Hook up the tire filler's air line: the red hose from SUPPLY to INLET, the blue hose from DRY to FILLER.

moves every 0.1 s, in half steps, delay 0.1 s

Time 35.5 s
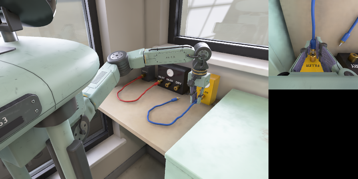C528 R571615430505600505430500571015e479566434

R515500516
R516500518
R518500519
R516500518
R516502518
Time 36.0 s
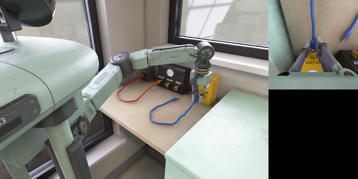C528 R574615432503600504430499572015e482567433

R514502517
R508502512e492490500
R504502507
R502502506
hold
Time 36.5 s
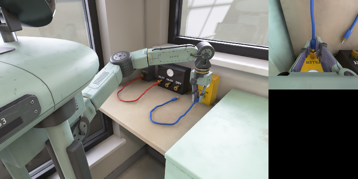C528 R574615432505600505430500572015e481566433

hold
R501500504501498498510
R500500500
hold
hold
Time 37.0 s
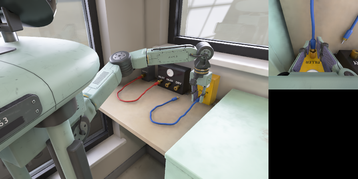C528 R574615432506600505430500571025e481565433

R498500499500502500500
R495502497500504500475
hold
R500502500
hold
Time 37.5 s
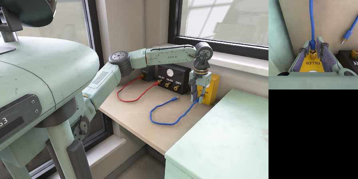C528 R573615432506600505431500572016e480566434

R501500502
hold
hold
hold
R507500508
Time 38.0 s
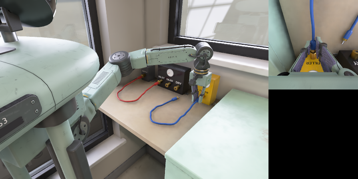C528 R573615432506600505431500572015e480566433

R515500516
R522500523
R528500529501500498500
R530500530
R522500525
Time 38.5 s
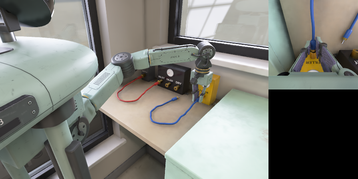C528 R574615433502600502431499572015e484567431

R510500512
R501500502
R498500499
R494500495
hold
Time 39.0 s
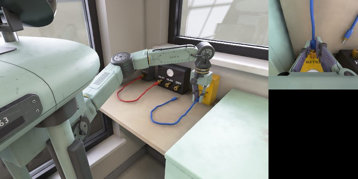C528 R574615433505600504430500572015e482567433

hold
R499498498502502499527
R500496500
R501496502
R498492501
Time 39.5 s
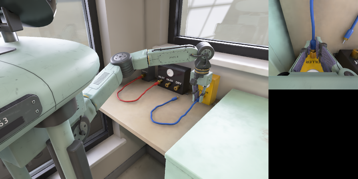C528 R574615433505600505430500572014e482567433

R488468495e489476499
R473446494500504500500e475466501
R446456516500508500500e448474516
R426484546500514500500e426492531
R415502566500516500500e415504536
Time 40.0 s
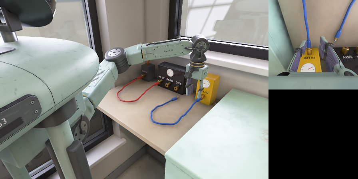C528 R564607436506600505435500576042e472561436

R417510569500516500500e416512534
R433514556498514501500e434512524
R450512542499512502500
R472508523
R484504515500502500500
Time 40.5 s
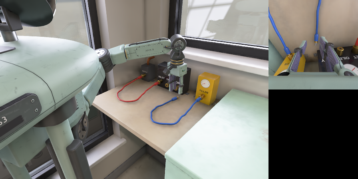C528 R548609450506600504444500583042e456564442

R494500506500502500500
hold
hold
hold
hold
R500524500500502500492
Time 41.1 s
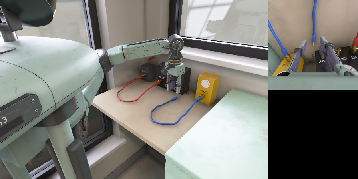C528 R547609450506600504445500583042e455564442

R501546502500504500487
R501558502500504500500
R501554504e494522506
R502544501
R502530501500500500471
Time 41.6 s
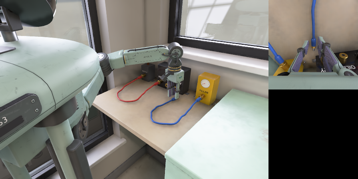C528 R548621451506600504447500585029e454570444

hold
R501504502
hold
hold
hold
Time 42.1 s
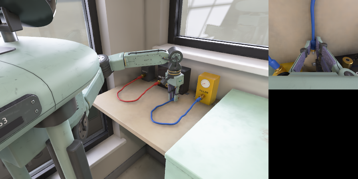C528 R548624451506600504447500585015e454571444

R497496497
R483474491500496500500
R466452485500488500500
R455454497500476500500e461468497
R458474513500468500500e461474497
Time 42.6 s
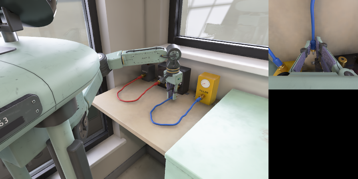C528 R543617449506600505441500581015e448567444

R476492518498476501500
R498498513
R506502506
R503502503
hold
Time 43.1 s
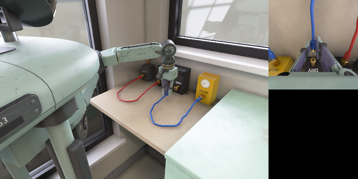C528 R540616452505600505431500572015e447566444

hold
hold
R508496506
R515494514502500499500
R518496518
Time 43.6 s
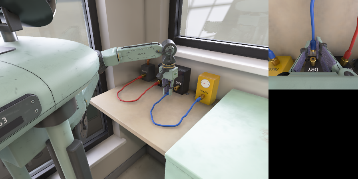C528 R541615454506600505431500572015e448566444

R518498518
R518498518
R517500516
R517500514
R515500516
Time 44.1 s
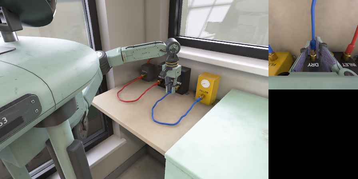C528 R545615458505600505431500573015e454567443

R518500519
R521500521
R522500523
R527500527
R527500527
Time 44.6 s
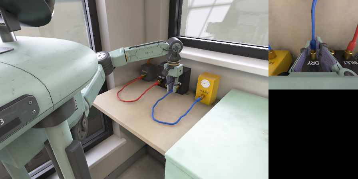C528 R547615460503600503431500572015e458568443

R522500523e503492497
R509500510
R498500501
R495500497
R492500494
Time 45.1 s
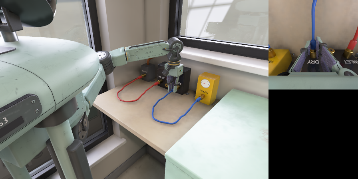C528 R548615460505600505431500572015e456567443

hold
hold
R497498497500502500527
R500496500
hold
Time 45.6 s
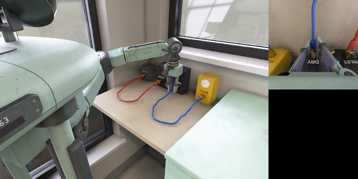C528 R547614460506600505431500572019e455567443

R500494500500500500524
R493476492
R480452481500500500524
R458440467e461464495
R440442455500500500527e442460495
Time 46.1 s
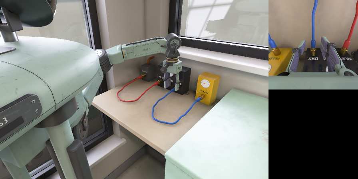C528 R543606456506600506431500572057e451562442

R432456450e434468495
R430468450499500502519e434478495
R444480461e448486495
R463486474
R481494485
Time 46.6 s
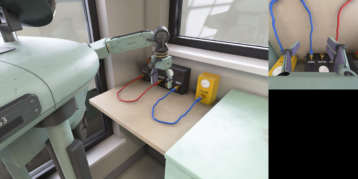C528 R528598445506600506431500572084e436557441

hold
hold
hold
hold
hold
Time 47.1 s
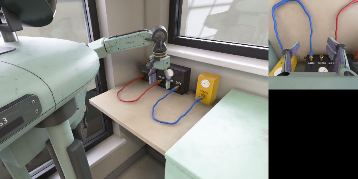C528 R527597445505600505431500572085e436556441

hold
hold
hold
hold
hold
